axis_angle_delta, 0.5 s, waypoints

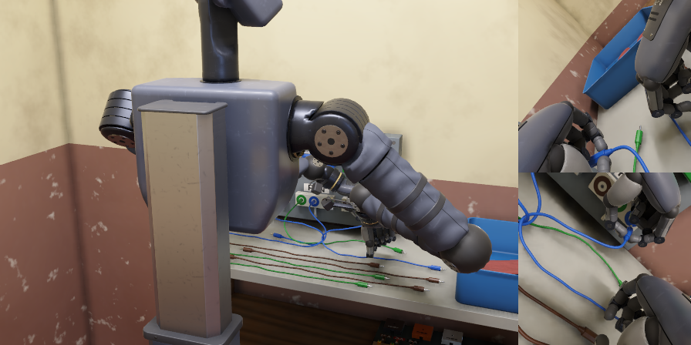R 435 -248 36, 2 -9 -100, 100 -7 3, 9, tips 18 30 106, 18 64 108, 7 44 74, -10 40 66, -21 39 60. L 562 -220 81, 14 -35 -93, -2 94 -35, 0, tips 17 -37 105, 19 -56 108, 7 -45 63, -10 -42 56, -22 -42 51. Base. Camera -971 -456 673, 90 34 -28, 35 -94 -2

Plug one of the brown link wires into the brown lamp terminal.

right position: 0.2 -0.1 -2.0; rotation: 0.70 -0.41 0.59 0.9; gripper: 0.9; thumb: 0.0 0.0 0.0; index: 0.0 0.0 0.0; middle: 0.0 0.0 0.0; ring: 0.0 0.0 -0.1; little: 0.0 0.0 0.0
left position: 1.8 0.0 -0.1; rotation: 0.29 -0.95 0.10 0.5; thumb: 0.4 -2.2 -1.4; index: 0.5 2.2 -1.6; middle: 0.0 0.0 0.0; ring: 0.0 0.0 0.0; little: 0.1 0.1 0.0
base: 0.0 0.0 0.0
